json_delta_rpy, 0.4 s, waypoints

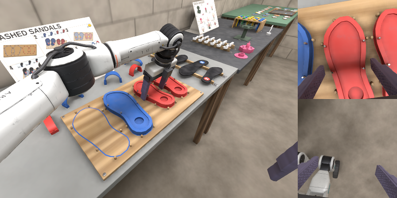R 340 -270 120, 0 0 -100, 0 -100 0, 128. L 639 138 40, 13 23 -96, 86 -50 -1, 102. Base. Camera 151 22 436, 72 20 -66, 26 -96 0

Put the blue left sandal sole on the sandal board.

{"right": {"position": {"x": -0.2, "y": -0.1, "z": 0.2}}, "left": {"position": {"x": -13.6, "y": 26.8, "z": 57.6}}, "base": {"forward": 0.1, "left": 0.0, "turn_left": 0.0}}
